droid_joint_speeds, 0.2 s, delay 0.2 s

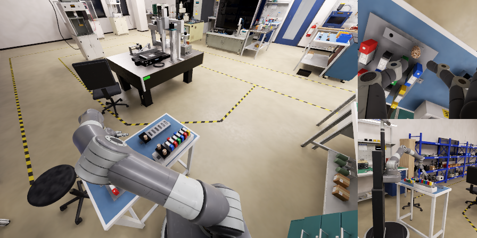R joints -72 56 -39 70 14 77 33, 496 521 101, 0 0 -100, 91 -41 0, 37, tips 0 -31 176, 30 123 159, 0 29 178, -30 120 161. Torso joints 796. Base. Camera 20 146 811, 69 -10 -72, -14 -99 0

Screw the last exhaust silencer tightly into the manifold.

[0.00, 0.01, 0.00, -0.01, 0.00, 0.00, 0.00, 0.75, 0.000, 0.000, 0.000, 0.000, 0.000, 0.000, 0.000, 0.000, 0.000, 0.000, 0.000, 0.000, 0.000, 0.000, 0.000, 0.00]
